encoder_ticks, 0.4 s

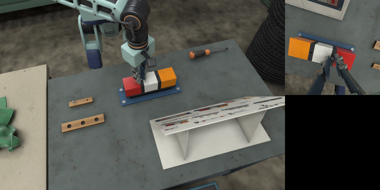R joints 35 67 83 108 -70 77 -150, 476 143 118, 0 0 -100, 63 -78 0, 16. Torso joints 375. Camera 908 128 720, -50 2 -86, 10 99 -4
2450,2810,2990,3276,1254,2920,337,16,375

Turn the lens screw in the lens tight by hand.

2454,2823,3000,3279,1243,2930,202,0,375
